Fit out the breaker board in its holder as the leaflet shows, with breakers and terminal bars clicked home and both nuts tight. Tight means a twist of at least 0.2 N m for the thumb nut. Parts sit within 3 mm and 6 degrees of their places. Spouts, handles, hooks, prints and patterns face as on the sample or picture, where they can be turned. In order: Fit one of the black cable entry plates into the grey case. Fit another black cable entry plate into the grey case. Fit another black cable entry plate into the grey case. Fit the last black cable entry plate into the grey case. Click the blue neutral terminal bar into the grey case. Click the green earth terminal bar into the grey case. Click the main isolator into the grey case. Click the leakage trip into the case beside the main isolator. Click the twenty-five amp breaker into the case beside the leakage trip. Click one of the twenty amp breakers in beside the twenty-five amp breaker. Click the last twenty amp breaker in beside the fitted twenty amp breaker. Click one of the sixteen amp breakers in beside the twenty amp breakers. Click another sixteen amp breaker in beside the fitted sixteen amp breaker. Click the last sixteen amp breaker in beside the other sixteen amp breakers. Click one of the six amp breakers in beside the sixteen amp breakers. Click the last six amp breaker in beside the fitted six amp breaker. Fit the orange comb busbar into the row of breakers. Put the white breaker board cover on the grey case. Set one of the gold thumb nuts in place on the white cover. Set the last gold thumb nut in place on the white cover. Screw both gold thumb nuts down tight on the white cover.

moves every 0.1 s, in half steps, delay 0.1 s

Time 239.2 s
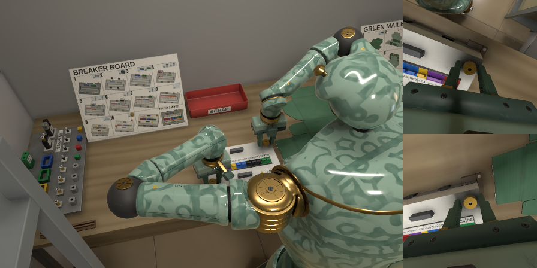C548 R549722432500600500596500529035e607636463 L500721392500600499410500455034e451653339

R500498500500380500500 L500498500500426500500
R501498498501388498500 L500500500500472500500
R501500498501428498500
hold
hold
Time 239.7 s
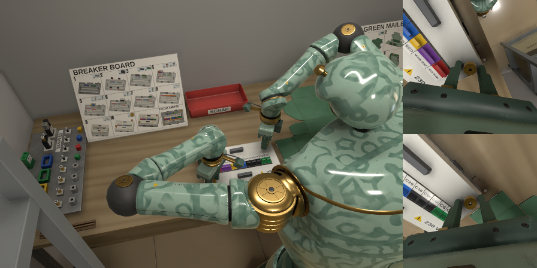C548 R549722432500600500530500595035e606632462 L500721392500600499448500415034e451652340

hold
R500498500500548500479 L501498498500550500479
R500498500500596500500 L501498498500600500500
R501498498499618502500 L500498500500622500500
R499498497499620502500 L502498501500624500500
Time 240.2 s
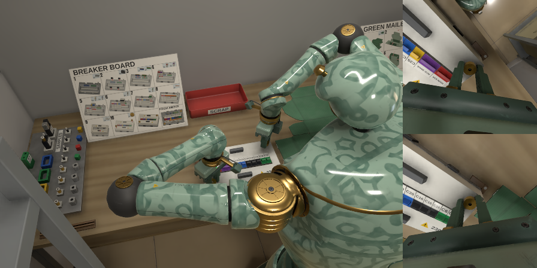C548 R549722433501600500568500573024e607634463 L500721392500600499415500447024e451654339

R499498497499620502500 L502498501500622500500
R499500497499620502500e509530509 L502498501500622500500
R499500497499622502500 L502500501500624500500
R497500496499620502500 L502500501500624500500
R497500496499620502500 L502500501500624500500
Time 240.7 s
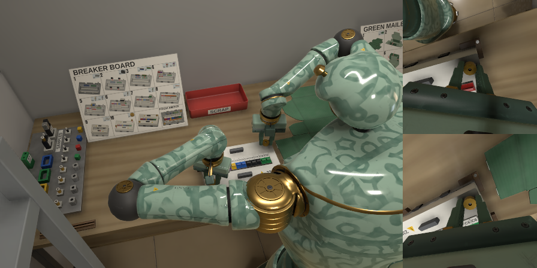C548 R549722433501600500599499485024e608639464 L500721392500600500410500543024e452656339

R497500496501620503500 L502500501500624500500
R497500496501622503500 L502500501500626500500
R496500498499620502500 L502500501500624500500
R496500498499620502500 L503500499498622499500
R496500498501620503500 L503500499498622499500e500504500
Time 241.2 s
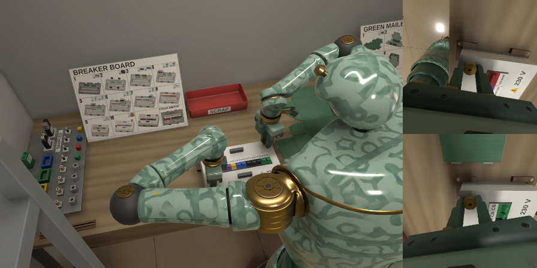C548 R549722432501600500521500402024e611647466 L500721392500600500512500599024e452660338

R496500500501620503500 L503500499498622499500
R496500500501620503500 L503500499500624500500
R496500500501620503500 L503500499500624500500
R496500500502620501500 L503498499498626499500
R496500500502620501500 L503498499498622499500
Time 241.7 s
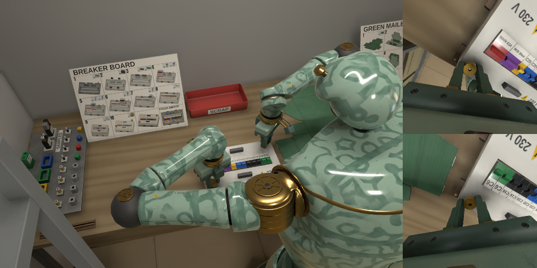C548 R549722432501600500431500428024e612654466 L500721392500600501590500543024e452661337

R497500501502620501500 L503500499500622500500
R497500501502622501500 L503500499500624500500
R497500501502620501500 L503500499500624500500
R499500502502622501500 L503500499500624500500
R499500502502622501500 L501500498499616502500
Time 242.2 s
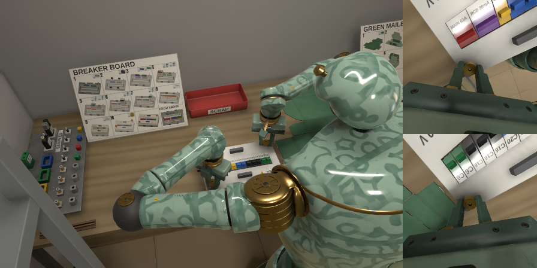C548 R549722432501600500404501527024e613663466 L500721392501600501578500438024e452665336

R499500502502620501500e505546489 L501500498499574502500
R500500500502612501500 L501500498500530500500
R500500500502572501500
R500500500499528502500
hold
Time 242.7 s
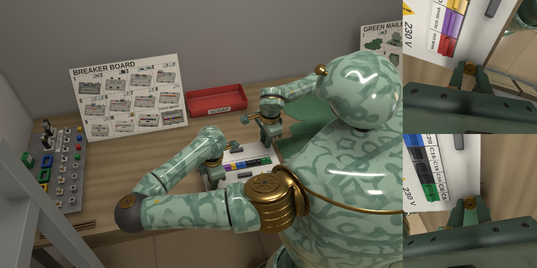C548 R548721432501600500467500594024e614672463 L500721392500600500534500406024e453666336

hold
R500500500500450500510 L502500501500452500510
R500500500500402500500 L502500501500402500500
R500500500500380500500 L500498500500378500500
R501498498500380500500 L501498498500378500500
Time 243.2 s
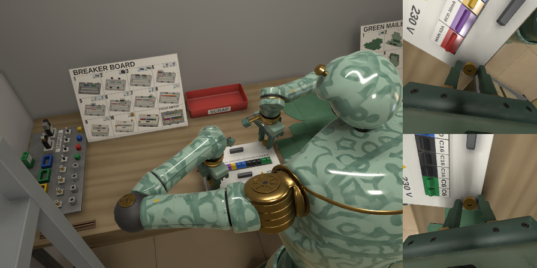C548 R548722433500600500431500572034e613667465 L500722392500600500571500430034e453665337

R501498498500380500500 L501498498502380501500
R501498498500378500500 L500500500502378501500
R501498498500380500500 L500498500500378500500
R501498498500382500500 L500498500500378500500
R500498500500380500500 L501498498500378500500
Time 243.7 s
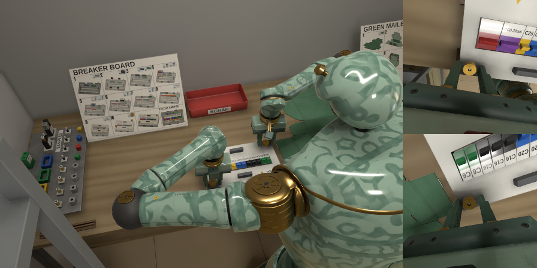C548 R548722432500600500402500482034e612659466 L500721392500600500598500521034e452662337

R502498501500380500500 L501500498502378501500
R502498501498380499500 L501500498502378501500
R500498500498380499500 L500498500500380500500e497482505
R500500500500380500500 L500498500500380500500
R500500500500382500500 L500498500500380500500
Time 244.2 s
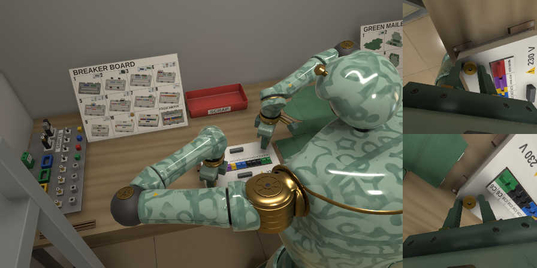C548 R548722432500600500471500404034e611650466 L500721392500600500524500597034e452659338

R501498498500380500500 L503500499500378500500
R501498498500378500500 L503500499500376500500
R501498498500378500500 L500498500502378501500
R500498500500378500500 L500498500502378501500
R500498500500380500500 L501498498500378500500
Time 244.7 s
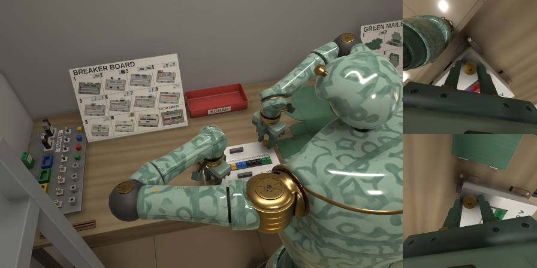C548 R549722432500600500572500430034e609642465 L500721392499600500424500565034e452656339

R500500500500380500500 L501500498501378498500
R500500500500382500500 L500500500501380498500
R501498498501380498500 L500500500500378500500
R501498498501380498500 L501498498500378500500
R500498500500386500500 L501498498500386500500
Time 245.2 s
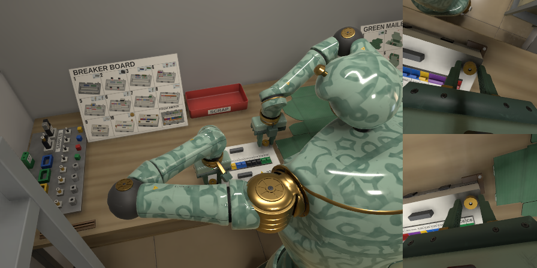C548 R548722432500600500595500531034e607636463 L500721392500600499407500462034e451654339

R500498500498430499500 L501500498500430500500
R500500500500472500500 L502498501500472500500
R502500501
hold
R501498498500508500480 L501500498500508500480
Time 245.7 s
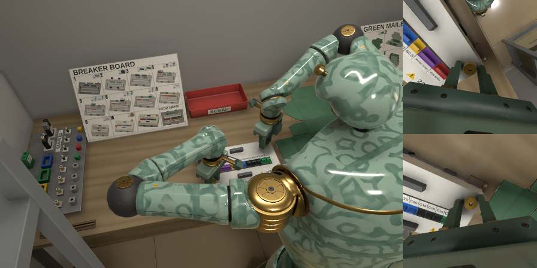C548 R548722432500600500565500576034e606634462 L500721392501600499441500419034e451653340

R501498498500546500500 L500500500500550500500
R500500500500588500500 L500500500500596500500
R499500497500612500500 L500500500500618500500
R499500497500616500500 L500500500500624500500
R499500497499618502500 L500500500500624500500
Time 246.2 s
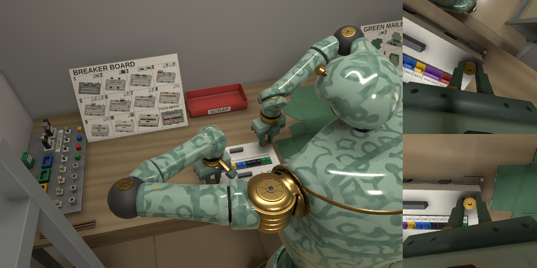C548 R549722433500600500594500534024e607636463 L500721392500600499407500463024e451654339

R499500497499616502500 L502500501500622500500e498502499
R499500497499616502500 L502500501500622500500
R497500496499616502500e510532507 L502500501500622500500
R496500498499616502500 L502500501500624500500
R496500498501614503500 L502500501500622500500
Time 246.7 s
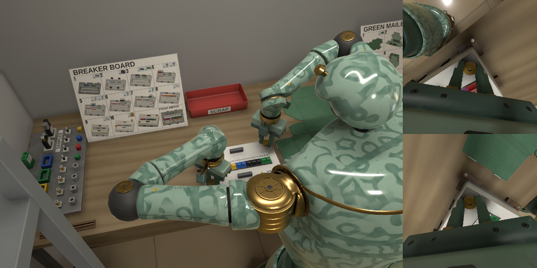C548 R549722433501600500569499427024e609643465 L500721392500600500434500575024e452656338

R496500498501616503500 L502500501500622500500
R496500498501616503500 L502500501500622500500
R496500498501616503500 L503500499500624500500
R496500498501614503500 L503500499498622499500
R496500498501616503500 L503500499497622501500
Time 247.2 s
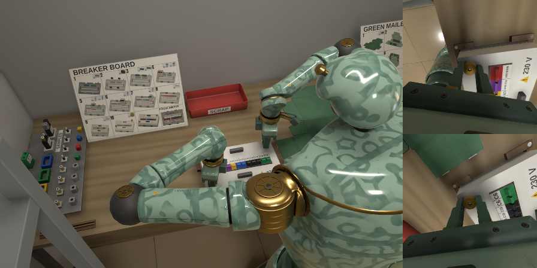C548 R549722432501600500482500402024e611649466 L500721392500600501529500596024e452659338

R498500499502618501500 L503498499500624500500
R498500499502616501500 L503498499500622500500
R498500499502616501500 L503498499500624500500
R498500499502616501500 L502500501500626500500
R498500499501618503500 L502500501498626499500
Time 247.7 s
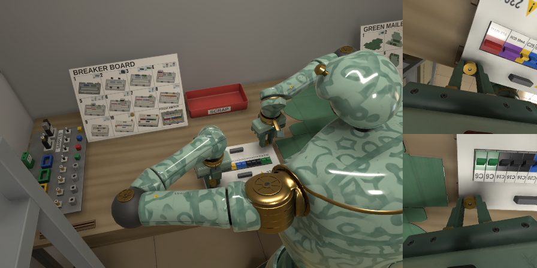C548 R549722432500600500406501465024e612657466 L500721392500600500598500518025e452662337

R498500499499618502500 L501500498498624499500
R498500499500618500500 L501500498500616500500
R498500499500618500500 L501500498500576500500
R498500499502612501500
R500500500502572501500
